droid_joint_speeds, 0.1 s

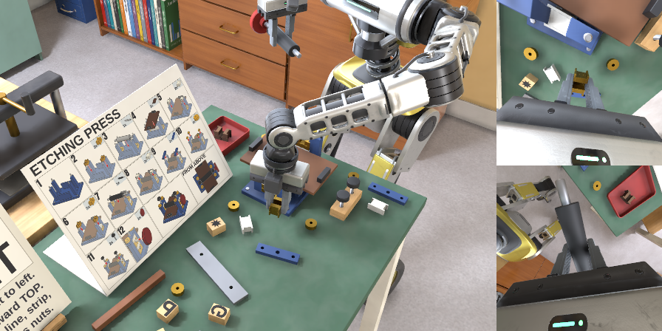R joints 121 41 -90 135 -59 88 -161, 255 -115 1072, 0 0 -100, 96 -28 0, 31. L joints 104 27 -121 74 -70 70 65, 541 185 911, 0 0 -100, -44 90 0, 23. Torso joints 404. Base. Camera 1111 743 1761, -48 -55 -68, -75 66 0

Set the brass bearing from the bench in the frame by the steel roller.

[0.00, 0.00, 0.00, -0.01, 0.00, 0.00, 0.00, 1.00, 0.29, -0.01, 0.37, 0.26, 0.04, 0.51, -1.67, 1.00, 0.000, 0.000, 0.000, 0.00]
